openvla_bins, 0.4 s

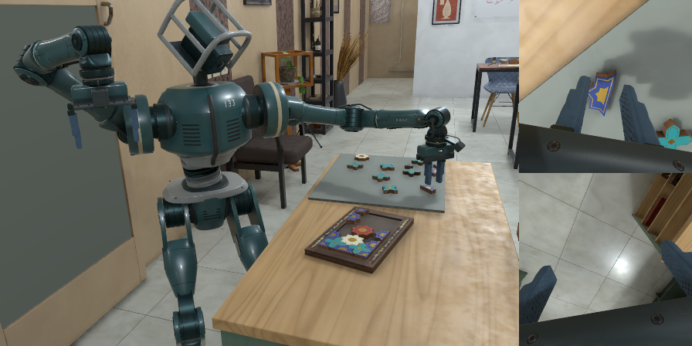R -334 -75 983, 5 94 32, 95 -15 28, 110. L 574 23 1468, 6 94 32, -95 16 -28, 32. Base. Camera 1384, -5 -94 -32

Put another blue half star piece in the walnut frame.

128 128 128 128 128 128 255 129 134 131 128 128 128 75 128 128 128
